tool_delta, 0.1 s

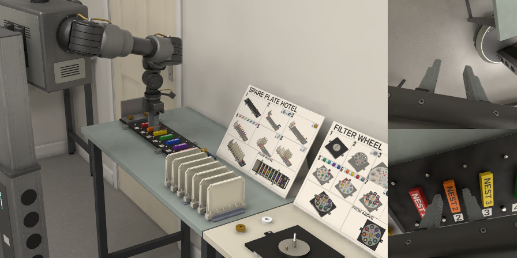R -170 916 2335, 0 100 0, 52 0 -86, 36. L -529 749 2572, 0 100 0, -3 0 -100, 40. Base. Camera 947, 0 37 93, 100 0 0

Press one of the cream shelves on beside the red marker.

R500501494500500500500 L500500500 B500500500
